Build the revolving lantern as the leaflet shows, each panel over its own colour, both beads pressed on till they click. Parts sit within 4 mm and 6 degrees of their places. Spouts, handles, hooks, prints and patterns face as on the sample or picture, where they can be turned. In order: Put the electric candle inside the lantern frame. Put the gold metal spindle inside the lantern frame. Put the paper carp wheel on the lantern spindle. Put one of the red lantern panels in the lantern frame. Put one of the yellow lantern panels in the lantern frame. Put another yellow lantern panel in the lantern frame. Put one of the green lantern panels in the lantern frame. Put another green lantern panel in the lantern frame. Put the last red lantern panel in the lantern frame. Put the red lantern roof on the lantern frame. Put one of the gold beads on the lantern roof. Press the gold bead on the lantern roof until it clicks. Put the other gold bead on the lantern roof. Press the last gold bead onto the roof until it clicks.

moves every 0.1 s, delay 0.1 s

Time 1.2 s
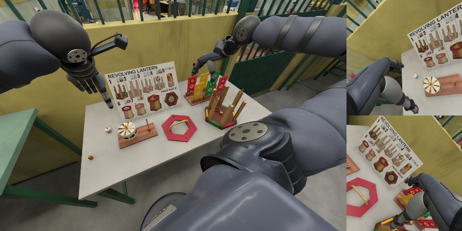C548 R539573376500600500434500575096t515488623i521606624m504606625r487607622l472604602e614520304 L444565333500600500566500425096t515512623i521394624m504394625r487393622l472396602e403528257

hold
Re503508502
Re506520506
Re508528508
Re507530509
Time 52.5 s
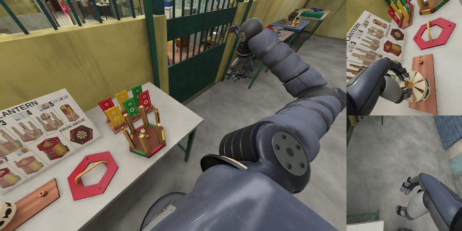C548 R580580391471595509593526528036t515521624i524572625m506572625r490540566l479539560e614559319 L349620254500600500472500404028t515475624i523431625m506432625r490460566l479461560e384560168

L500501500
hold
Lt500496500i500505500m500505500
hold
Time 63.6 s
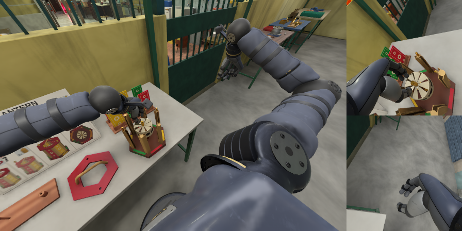C548 R565581392473596501584523549020t515529624i523563626m506564625r490540566l479539560e611556323 L465597337500600501494501400024t515473624i523434626m506434625r490460566l478461559e402547261

R447500502500475497500t501508498i500496499m500497499r500500498l500500498 L463478474500494500500
R447499502501475497500t500501500i500499500m500499500r500500499l500501500 L462478473499493500500e475486465
R447499502501475497500t500504499i500498500m500498499l500500499 L461480472499493500500e477486463
R448500502501475497500t500506498i500497499m500496498r500500497l500501498 L461482472499494500500e478491461
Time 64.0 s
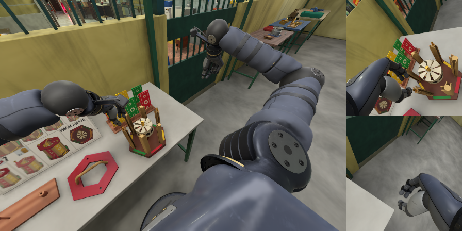C548 R543580393479597492561519577013t515533624i523561625m506562625r490540565l479539559e603552333 L450587326500600501504501400024t515473624i523434626m506434625r490460566l478461559e392541248

R448500503501475497500t500498500i500501500m500501500r500500501l500500501 L460485472500494500500e479495458
R448501502502476498500t500496501 L458490471500493500500e482497457
R448503502502476498500r500500502l500500502 L458494470499493500500
R448505502503475498500r500500501 L458497470499493500500
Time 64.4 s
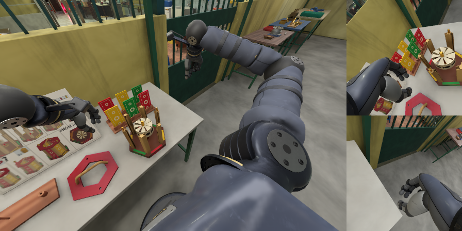C548 R520581394487598488529516594014t515533623i523561625m506562625r490540566l479539560e593548342 L432582313500600501514501401024t515473624i523434626m506434625r490460566l478461559e383539230

R448508502503475498500t500499501e473493516 L458499470499494500500
R449510501503475499500e474494514 L458500470500494500500
R450512501503475499500e473496513 L457500470500493500500
R451515501503476499500e470498513 L458500470499493500500
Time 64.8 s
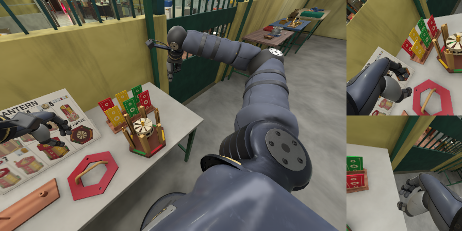C548 R498585394495599488492512599016t515531625i523562625m506562625r490540566l478539560e580545349 L414582300500600501524501403024t515473624i523434626m506434625r490460566l478461559e378541210

R451517502503476499500 L458499471499494500500
R452519502504476500500 L460500472500494500500
R453519501504476500500 L465501476500494500500
R455518501504477500500 L472500480500495500500
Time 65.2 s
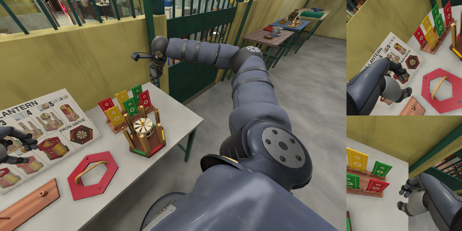C548 R477592395501600492458508590016t515531625i523562625m506562625r490540566l478539560e567545355 L396582288501600501533500406024t515473624i523434626m506434625r490460566l478461559e378544191

R460516502503480500500 L481499486
R468513502502484501500 L488500492499498500500
R479508501502489501500 L495500497
R488505501501493501500
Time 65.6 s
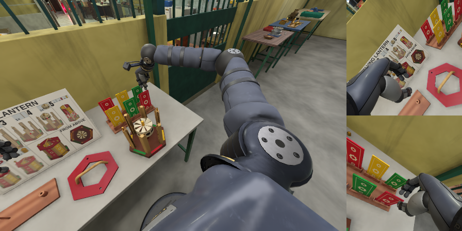C548 R461599396503600496434505575016t515531625i523562625m506562625r490540566l478539560e555548358 L389582283501600500537500407024t515473624i523434626m506434625r490460566l478461559e379546182

R495502500
R499500500
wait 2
L500500500
R500501500
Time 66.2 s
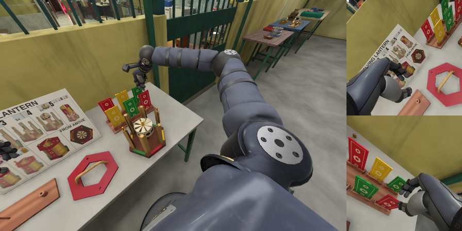C548 R459599396503600497431504573016t515531625i523562625m506562625r490540566l478539560e552549358 L389582283501600500537500407024t515473624i523434626m506434625r490460566l478461559e379546182

R500506500
R501512500500499500500e500500500
R501518500 Le500498499
R501519500
